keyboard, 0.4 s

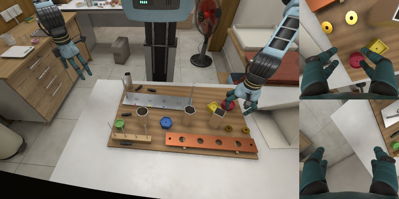R -343 414 542, 0 100 0, 78 0 -63, 112, tips 19 -66 131, 19 66 131, -19 66 131, -19 -66 131. L 360 535 398, 0 100 0, -89 0 45, 54, tips 19 35 131, 19 -35 131, -19 -35 131, -19 35 131. Base. Camera 608, -3 76 65, 100 4 0

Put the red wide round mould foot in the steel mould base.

L> a4 f7 w38 e21
